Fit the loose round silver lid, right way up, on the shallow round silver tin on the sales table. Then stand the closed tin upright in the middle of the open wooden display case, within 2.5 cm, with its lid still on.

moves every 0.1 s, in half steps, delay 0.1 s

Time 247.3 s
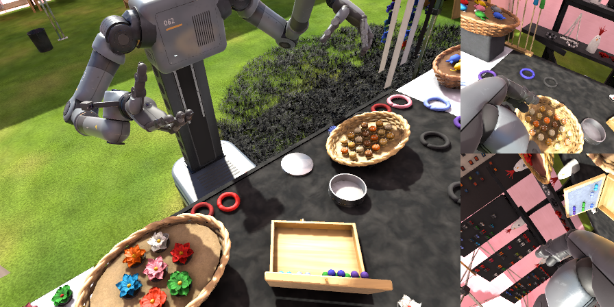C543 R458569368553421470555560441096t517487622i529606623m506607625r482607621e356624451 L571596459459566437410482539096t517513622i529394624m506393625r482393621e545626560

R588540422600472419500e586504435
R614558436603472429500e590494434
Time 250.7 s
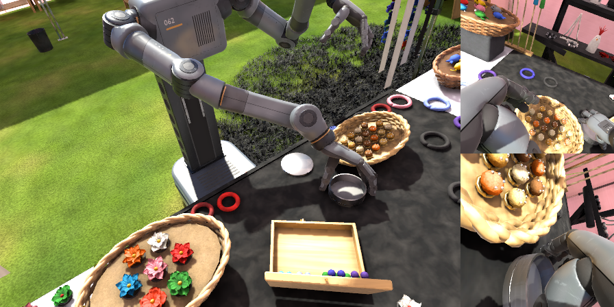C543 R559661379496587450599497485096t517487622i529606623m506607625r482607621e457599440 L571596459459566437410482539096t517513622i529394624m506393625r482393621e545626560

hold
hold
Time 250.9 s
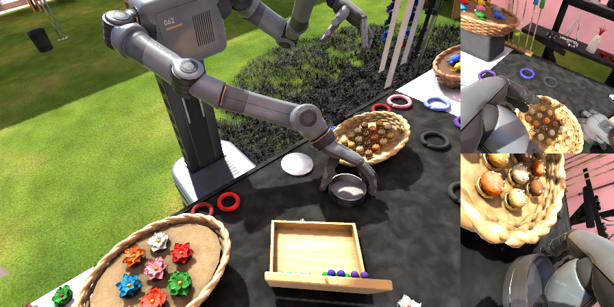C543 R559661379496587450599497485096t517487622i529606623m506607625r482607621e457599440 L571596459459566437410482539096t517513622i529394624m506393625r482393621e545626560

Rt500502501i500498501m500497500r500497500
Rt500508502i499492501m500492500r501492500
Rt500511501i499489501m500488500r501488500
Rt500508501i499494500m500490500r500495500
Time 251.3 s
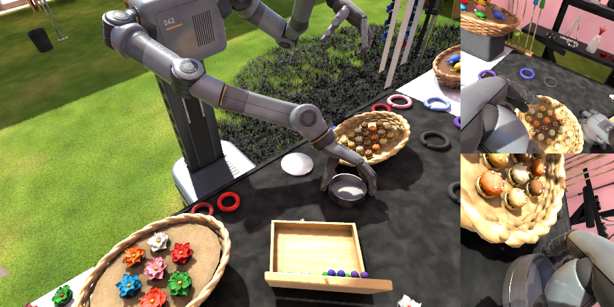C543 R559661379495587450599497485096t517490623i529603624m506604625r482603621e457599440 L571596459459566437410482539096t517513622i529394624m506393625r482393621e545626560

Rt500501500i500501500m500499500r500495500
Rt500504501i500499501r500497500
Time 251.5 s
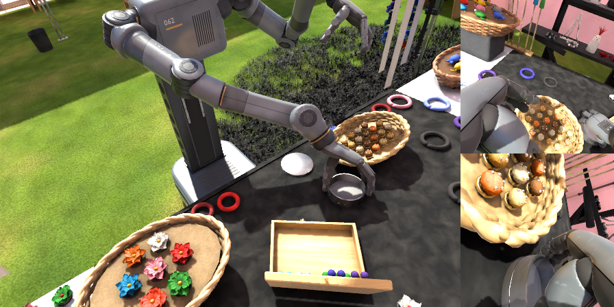C543 R559661379495587450599497485086t517495623i528597624m506598624r483597621e457599440 L571596459459566437410482539096t517513622i529394624m506393625r482393621e545626560

Rt500509502i500496501m500499500
Rt500512502i500493501m500497500r500498500
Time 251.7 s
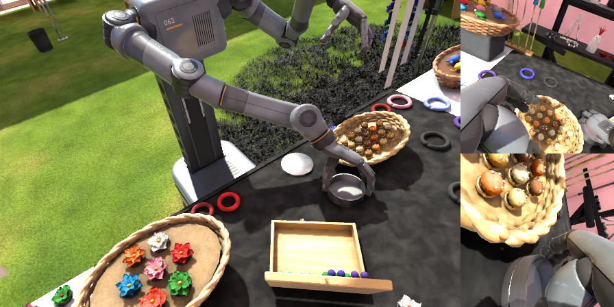C543 R559661379495587450599497485088t517494623i528598625m506599625r483595621e457599440 L571596459459566437410482539096t517513622i529394624m506393625r482393621e545626560

R498498500m500496500
R494488499m500495500r500499500
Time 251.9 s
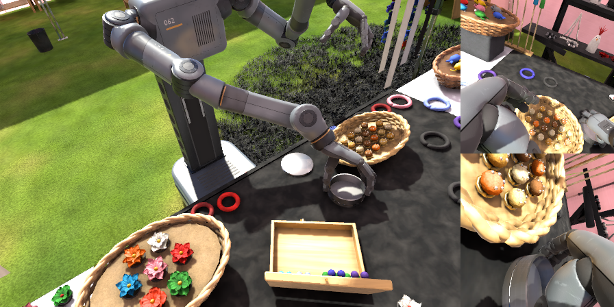C543 R559661379495587450599497485085t517496624i528597625m506599624r483594621e457599440 L571596459459566437410482539096t517513622i529394624m506393625r482393621e545626560

R486480497
R469480493
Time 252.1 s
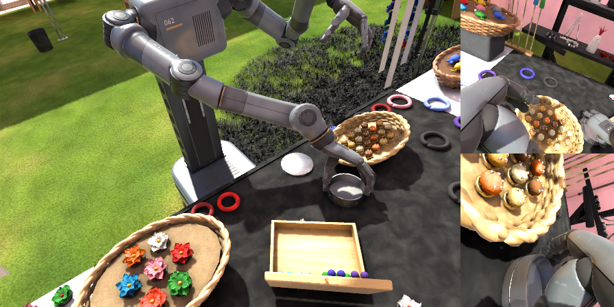C543 R558660379495587450599497485085t517497624i528597625m506599624r483593621e455599437 L571596459459566437410482539096t517513622i529394624m506393625r482393621e545626560

R453486491e433500437
R443492490e426500441
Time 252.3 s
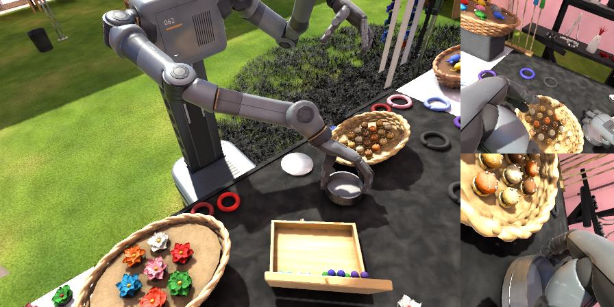C543 R555658378495586450599497485085t517497624i528597625m506599624r483593621e450599432 L571596459459566436410482539096t517513622i529394624m506393625r482393621e545626560

R439500490
R447508491
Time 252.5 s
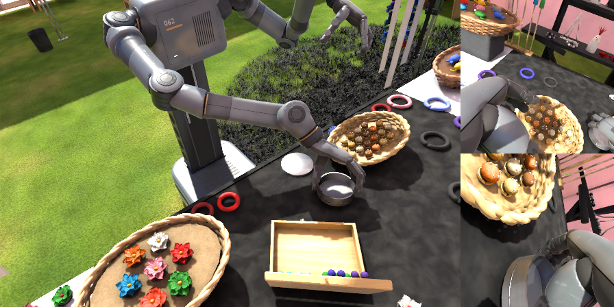C543 R549657377496587450599496485085t517497624i528597625m506599624r483593621e442599425 L571596459459566437410482539096t517513622i529394624m506393625r482393621e545626560

R459514492
R475516495500500500500
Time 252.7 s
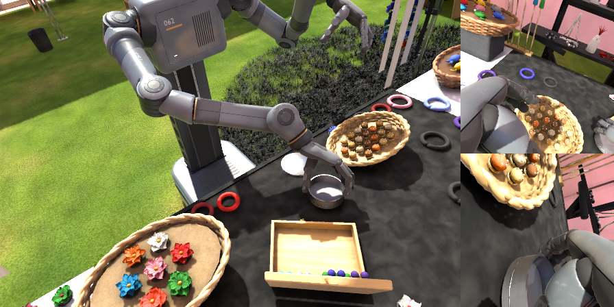C543 R543658376496587450599496485085t517496624i528597625m506599624r483593621e435600421 L571596459459566437410482539096t517513622i529394624m506393625r482393621e545626560

R488516497
R496510500
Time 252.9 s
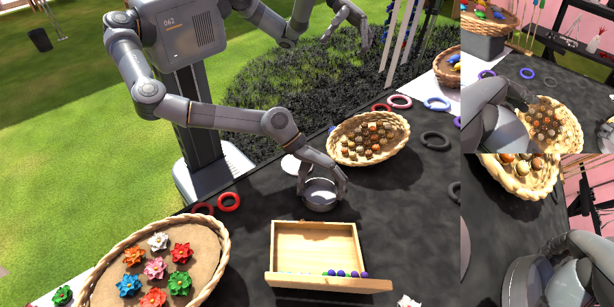C543 R540660375496587450599496485085t517496624i528597625m506599624r483593621e432601420 L571596459459566437410482539096t517513622i529394624m506393625r482393621e545626560

Rt500508501i500495500m500497500
Rt500503500i500498500m500499500
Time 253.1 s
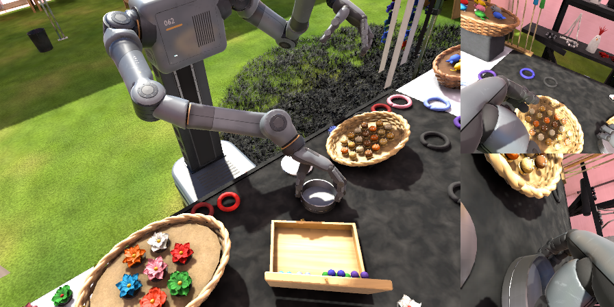C543 R539661375496587450599496485085t517496624i528597625m506599624r483593621e431602421 L571596459459566437410482539096t517513622i529394624m506393625r482393621e545626560

R500500500t500499500i500501500m500501500r500501500
Rt500499500i500502500m500501500r500502500
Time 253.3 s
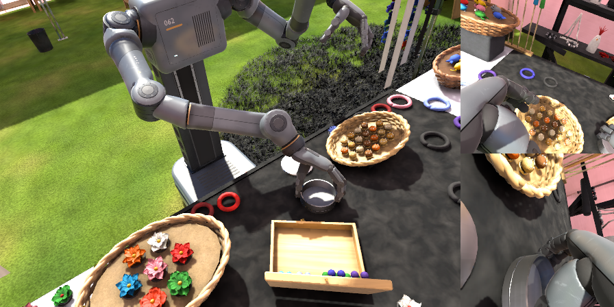C543 R539661375496587450599496485086t517496624i528597624m506599624r483593621e431602421 L571596459459566437410482539096t517513622i529394624m506393625r482393621e545626560

Rt500498500i500502500m500502500r500503500
Rt500498500i500502500m500503500r500503500
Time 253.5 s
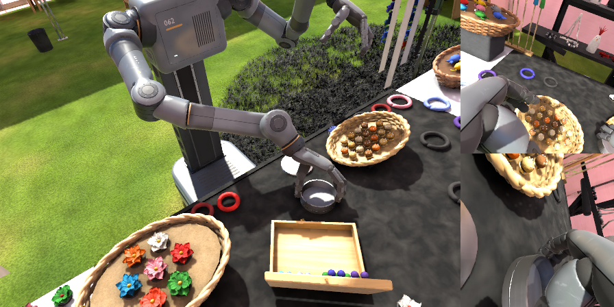C543 R539661375496587450599496485088t517495623i528599625m506600624r483594621e431602421 L571596459459566437410482539096t517513622i529394624m506393625r482393621e545626560

Rt500495499i500505500m500506500r499507500
Rt500494498i501506499m500506500r499508500
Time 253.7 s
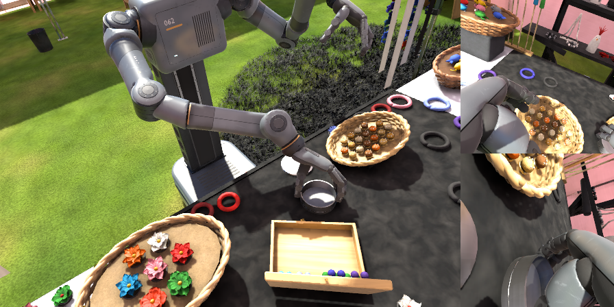C543 R539661375496587450599496485091t517494623i528600624m506601624r483596621e431602421 L571596459459566437410482539096t517513622i529394624m506393625r482393621e545626560

Rr499507500
Rr499506500
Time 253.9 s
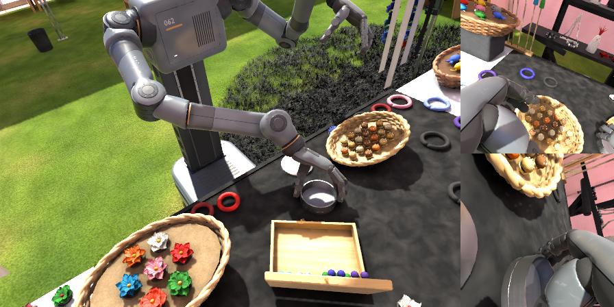C543 R539661375496587450599496485096t517490623i529604624m506606624r483601621e431602421 L571596459459566437410482539096t517513622i529394624m506393625r482393621e545626560

hold
hold
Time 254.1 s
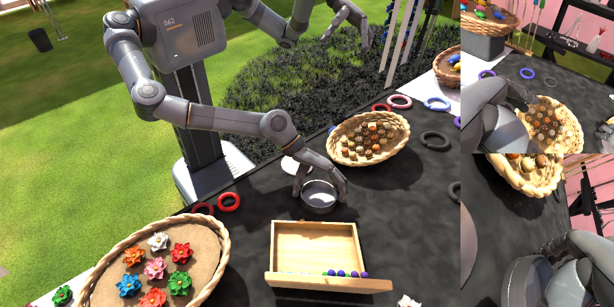C543 R539661375496587450599496485096t516488622i529606623m506607624r482606621e431602421 L571596459459566437410482539096t517513622i529394624m506393625r482393621e545626560

hold
hold
hold
hold
R500500500
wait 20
R500484500
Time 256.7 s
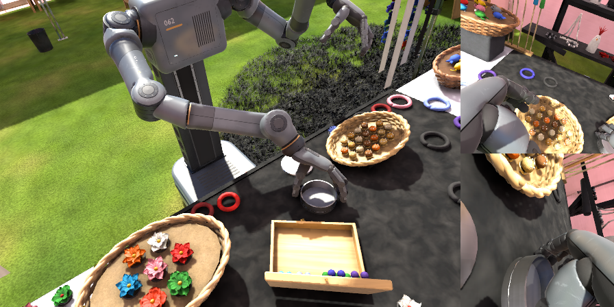C543 R539661375496587450599496485096t516488621i529606623m506607624r482607621e431602421 L571596459459566437410482539096t517513622i529394624m506393625r482393621e545626560

R500468502
R498452502504498500500
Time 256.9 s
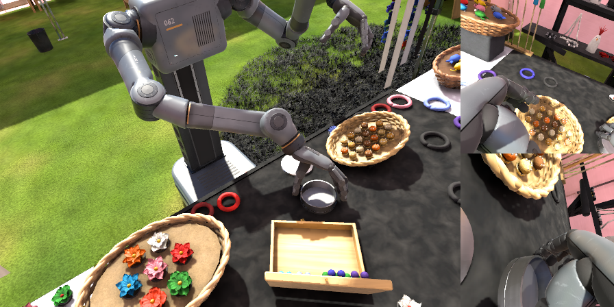C543 R539659375496587450599496485096t516488621i529606623m506607624r482607621e431601420 L571596459459566437410482539096t517513622i529394624m506393625r482393621e545626560

R496444504508494501500
R494448517516490500500
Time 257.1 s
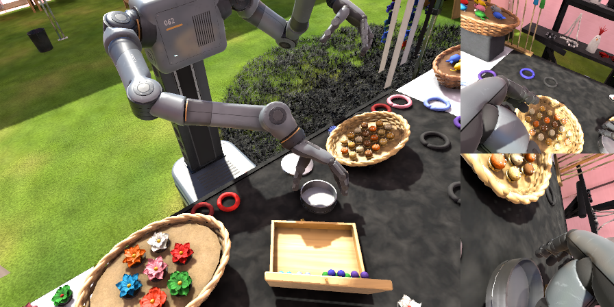C543 R539653376496588452599497486096t516488621i529606623m506607624r482607621e430599419 L571596459459566437410482539096t517513622i529394624m506393625r482393621e545626560

R487460533524486502500
R483476548528486501500e474476483
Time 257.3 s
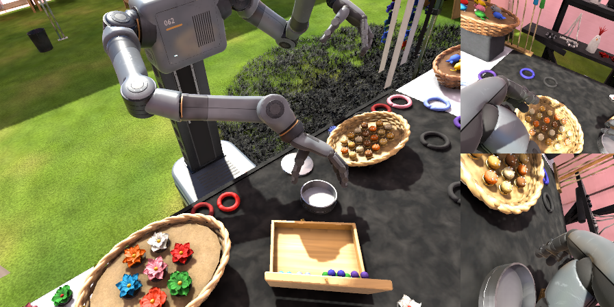C543 R538648379498591458600498491096t516488621i529606623m506607624r482607621e428596417 L571596459459566437410482539096t517513622i529394624m506393625r482393621e545626560

R482490556528486501500e472484487
R480498558528484501500e475490489
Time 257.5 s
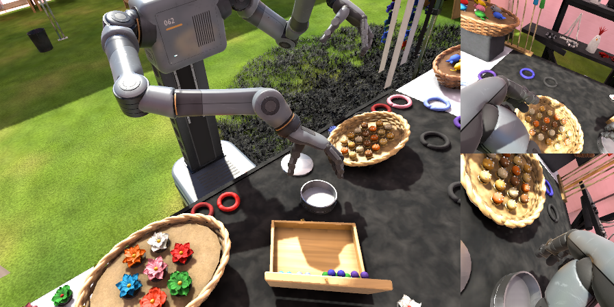C543 R537646385500595468600499496096t516488621i529606623m506607624r482607621e425593415 L571596459459566437410482539096t517513622i529394624m506393625r482393621e545626560

R480500558530484503500
R481500554530484503500
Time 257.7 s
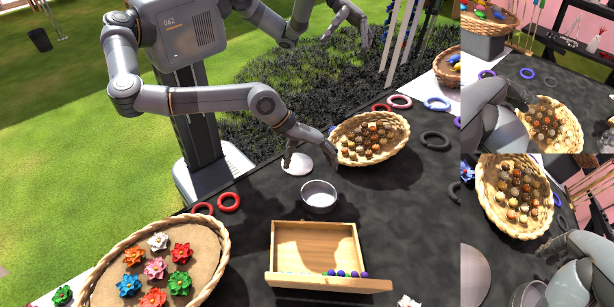C543 R534646391501598478600499502096t516488621i529606623m506607624r482607621e422592414 L571596459459566437410482539096t517513622i529394624m506393625r482393621e545626560

R483500552528486501500
R485500546522488502500
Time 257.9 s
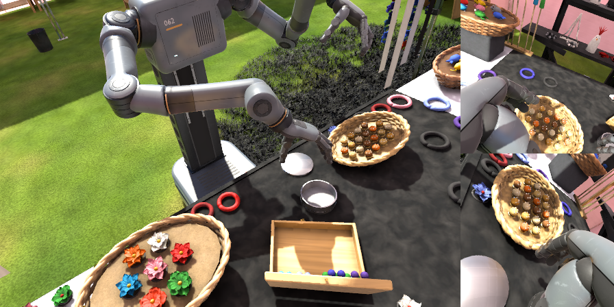C543 R533646398502599489600499508096t516488621i529606623m506607624r482607621e420592413 L571596459459566437410482539096t517513622i529394624m506393625r482393621e545626560

R489498533516490500500
R494500517510496501500
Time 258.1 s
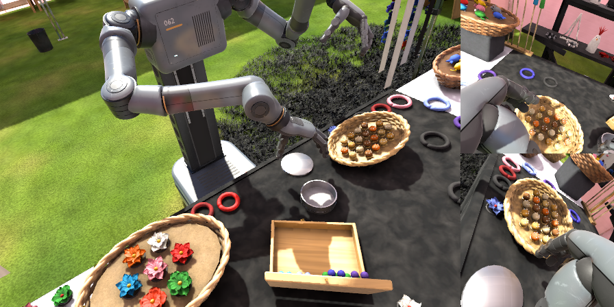C543 R531646403502600497599498512096t516488621i529606623m506607624r482607621e418592413 L571596459459566437410482539096t517513622i529394624m506393625r482393621e545626560

hold
R500500500
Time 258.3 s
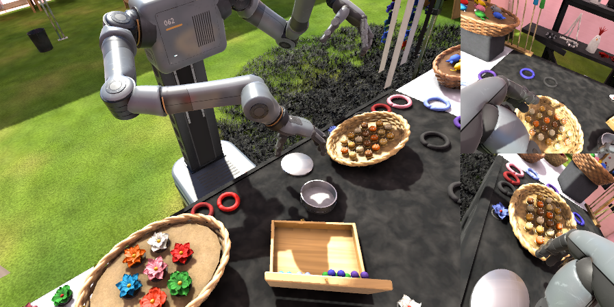C543 R531646404502600500599498513096t516488621i529606623m506607624r482607621e418593413 L571596459459566437410482539096t517513622i529394624m506393625r482393621e545626560

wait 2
Rm500498500
Rm500480499r501489501
Rm500456487r504458494
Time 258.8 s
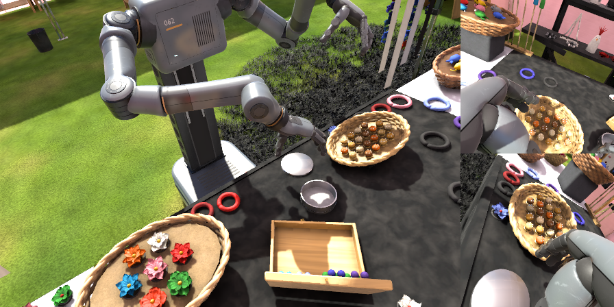C543 R531646404502600500599498513096t516488621i529606623m506607624r482607621e418593413 L571596459459566437410482539096t517513622i529394624m506393625r482393621e545626560

Ri500499500m500444464r505437468
Rm500457457r504448448
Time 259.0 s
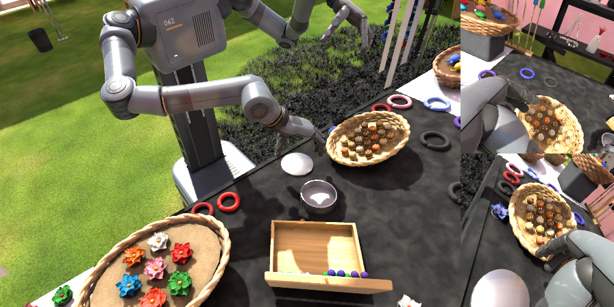C543 R531646404502600500599498513092t516488621i529606623m506586622r483592622e418593413 L571596459459566437410482539096t517513622i529394624m506393625r482393621e545626560

Rm500480468r501475457
Rr500495478
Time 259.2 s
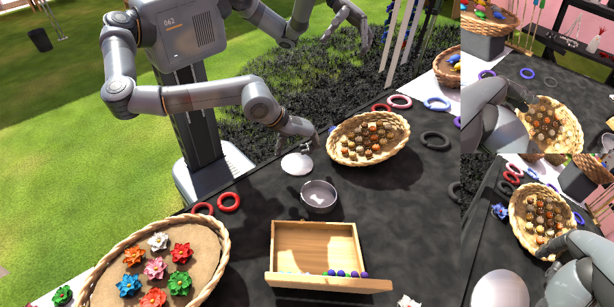C543 R531646404502600500599498513073t516488621i529605624m506549593r487545593e418593413 L571596459459566437410482539096t517513622i529394624m506393625r482393621e545626560

Rm500498494r500499493
Rm500500495r500500495
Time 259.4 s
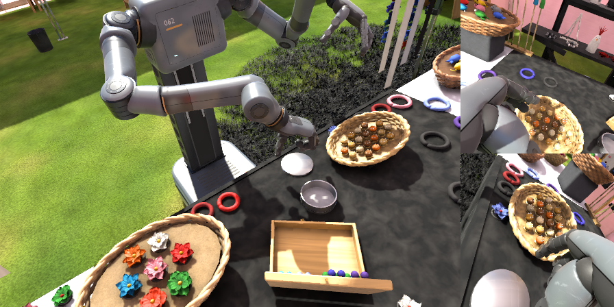C543 R531646404502600500599498513070t516488621i529605623m506544580r487540572e418593413 L571596459459566437410482539096t517513622i529394624m506393625r482393621e545626560

hold
R500508502
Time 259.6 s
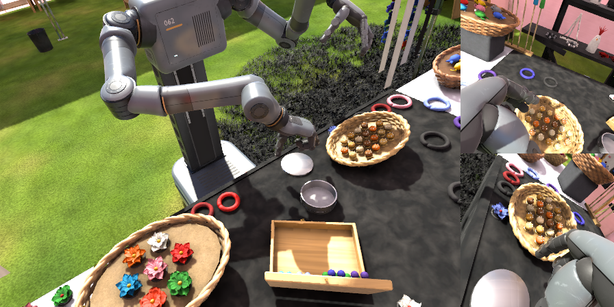C543 R531646404502600500599498513070t516488621i529605623m506543577r487540569e418593413 L571596459459566437410482539096t517513622i529394624m506393625r482393621e545626560

R498524504
R499540506
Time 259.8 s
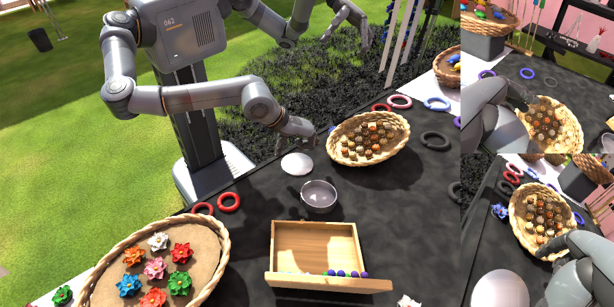C543 R531647404502600500599498513070t516488621i529605623m506544575r487540567e418593413 L571596459459566437410482539096t517513622i529394624m506393625r482393621e545626560

R499550506
R499554508
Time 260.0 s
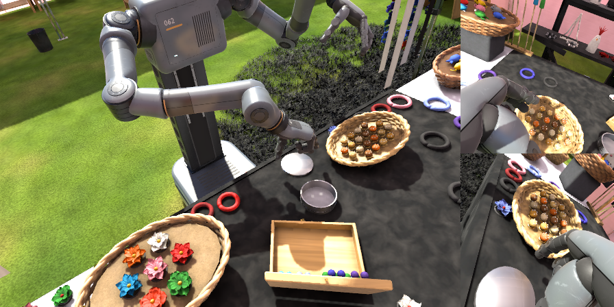C543 R531651405502600500599498513070t516488621i529605623m506544575r487540567e418595414 L571596459459566437410482539096t517513622i529394624m506393625r482393621e545626560

R499550506500500498500
R498542502
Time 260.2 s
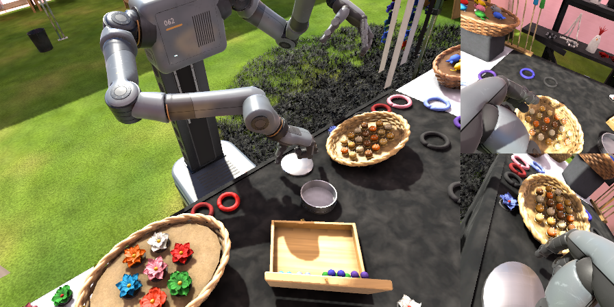C543 R530657406501600500599499513070t516488621i529605623m506544575r487540567e418598415 L571596459459566437410482539096t517513622i529394624m506393625r482393621e545626560

R498532500
R500520500
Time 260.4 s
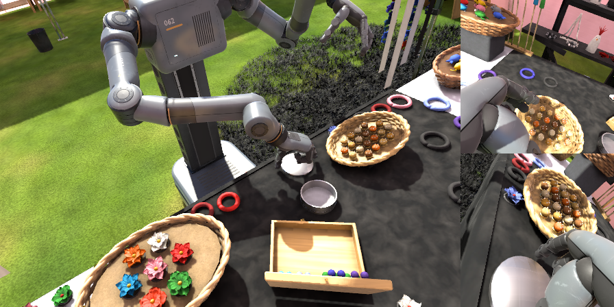C543 R530662406502600500599498513070t516488621i529605623m506544575r487540567e418600415 L571596459459566437410482539096t517513622i529394624m506393625r482393621e545626560

R500508500
hold
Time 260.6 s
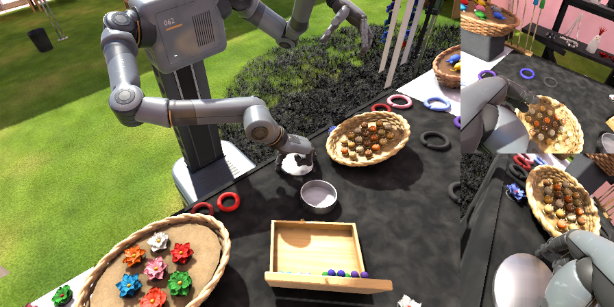C543 R530663406502600500599498513071t516487621i529605623m506544575r487540567e419601416 L571596459459566437410482539096t517513622i529394624m506393625r482393621e545626560

hold
Rt501501500
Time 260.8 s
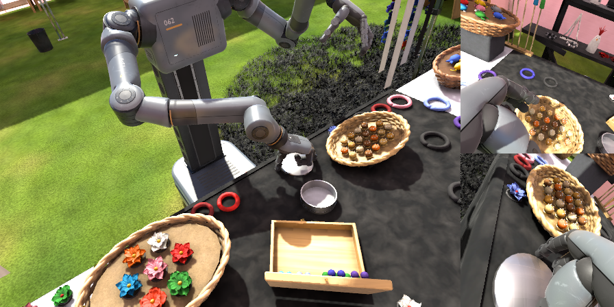C543 R530664406502600500599498513071t516487621i529605623m506544575r487540567e419601416 L571596459459566436410482539096t517513622i529394624m506393625r482393621e545626560

Rt501505502i500497501
R498508500t500510503i499493502
Rt500515504i499489503m500500498r500500498
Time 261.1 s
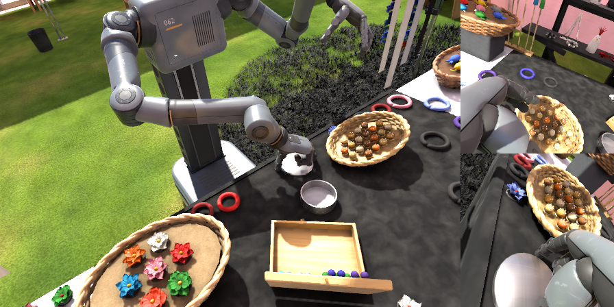C543 R530664406502600500599498513070t516487621i529604624m506544575r487540567e419601416 L571596459459566436410482539096t517513622i529394624m506393625r482393621e545626560

Ri499490502m500500497r500500497
Rt501514503m500500497r500500497
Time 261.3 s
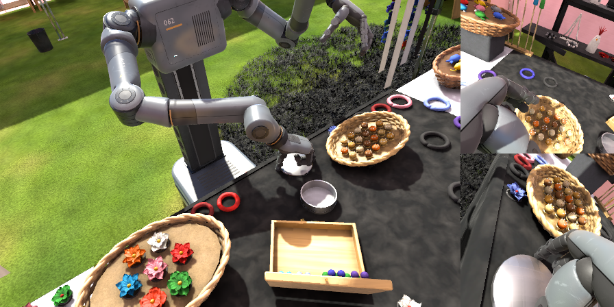C543 R530663406502600500599498513066t516489622i528600625m506544574r487540566e419601416 L571596459459566436410482539096t517513622i529394624m506393625r482393621e545626560

Rm500500497r500500497
Rm500500497r500500497
R500506498m500500497r500500497
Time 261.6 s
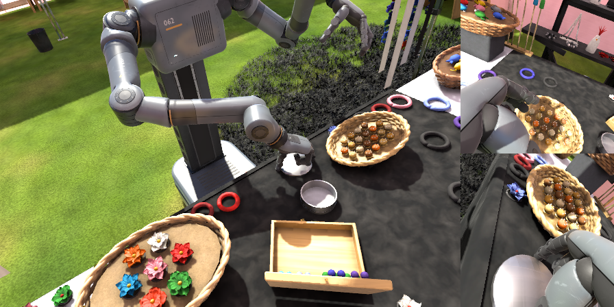C543 R530663406502600500599498513066t516489622i528599625m506544572r487540564e419601416 L571596459459566436410482539096t517513622i529394624m506393625r482393621e545626560

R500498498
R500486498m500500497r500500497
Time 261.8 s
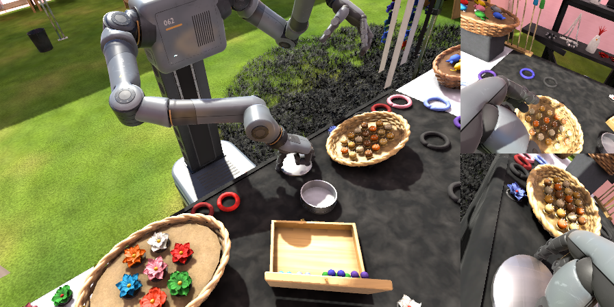C543 R530663406502600500599498513065t516490622i528599625m506544570r487540562e419601416 L571596459459566436410482539096t517513622i529394624m506393625r482393621e545626560

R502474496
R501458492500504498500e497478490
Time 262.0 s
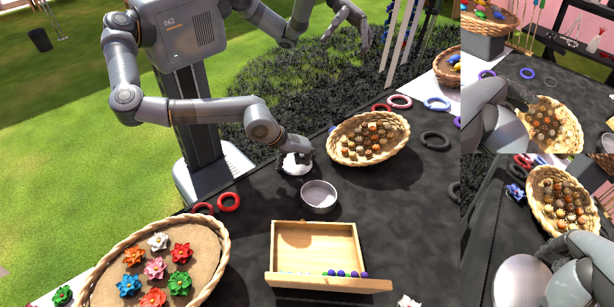C543 R530662406502600500599498513064t516492623i529601625m506544568r487540561e418601416 L571596459459566437410482539096t517513622i529394624m506393625r482393621e545626560

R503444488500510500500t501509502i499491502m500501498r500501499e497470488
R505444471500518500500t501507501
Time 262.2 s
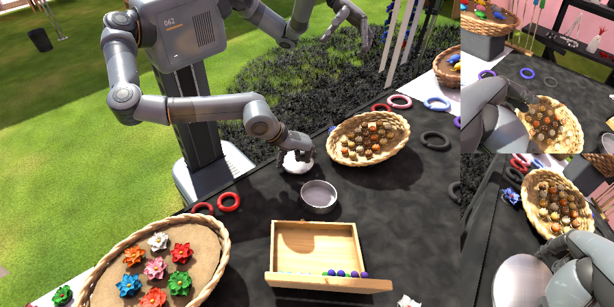C543 R531658405502600500599498512058t516496624i528597625m506544567r487540559e418598415 L571596459459566437410482539096t517513622i529394624m506393625r482393621e545626560

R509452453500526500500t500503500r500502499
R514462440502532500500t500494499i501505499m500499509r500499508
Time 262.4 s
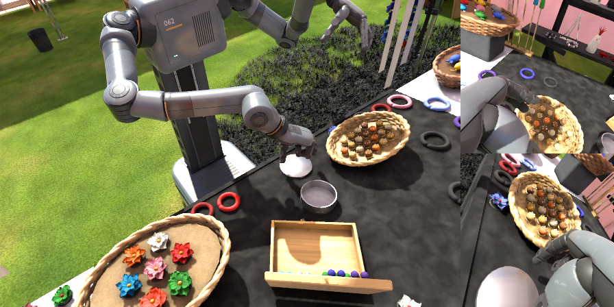C543 R531652402502600500600498505051t517501625i528592626m506545566r487541559e418595414 L571596459459566436410482539096t517513622i529394624m506393625r482393621e545626560

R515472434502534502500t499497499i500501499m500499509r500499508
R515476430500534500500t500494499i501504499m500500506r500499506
